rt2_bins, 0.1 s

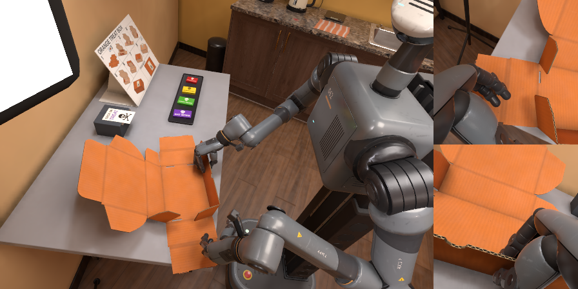R 452 -61 33, 5 32 -95, 99 14 9, 0, tips 16 29 122, 23 41 121, 6 45 123, -13 49 121. L 378 212 110, -1 -79 -62, -66 -46 60, 64, tips 16 -7 124, 27 -87 125, 6 -87 124, -16 -87 121. Base. Camera 446 526 804, -4 -69 -73, -99 -8 12

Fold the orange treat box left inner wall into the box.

0 127 129 128 128 128 124 255 128 128 128 128 128 128 128 128 128 128 128 128 128 128 128 128 128 128 86 128 128 128 128 128 128 128 128 128 128 128 128 128 128 128
